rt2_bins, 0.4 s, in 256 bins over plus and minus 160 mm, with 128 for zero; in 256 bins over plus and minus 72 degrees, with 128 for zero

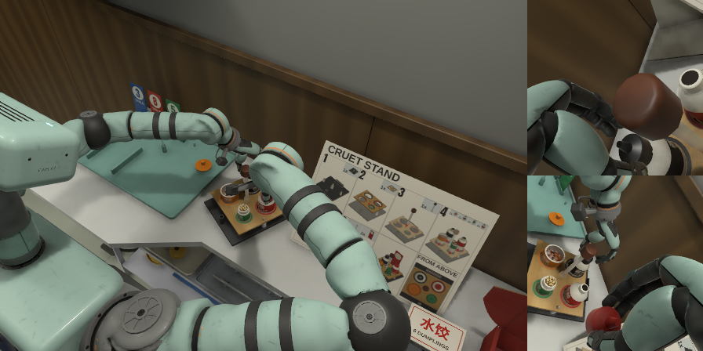R 441 -179 1093, 0 0 -100, 82 58 0, 23, tips 13 21 104, 18 56 105, 3 57 104. L 610 -15 925, 0 0 -100, -82 57 0, 37, tips 13 -14 105, 18 -64 106, 4 -64 106. Base. Camera -32 -489 1765, 56 38 -74, 56 -83 0

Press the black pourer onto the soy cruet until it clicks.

0 128 128 128 128 128 128 230 128 128 128 128 128 128 128 128 128 128 128 128 128 128 128 199 128 123 128 128 136 128 128 134 128 128 128 128
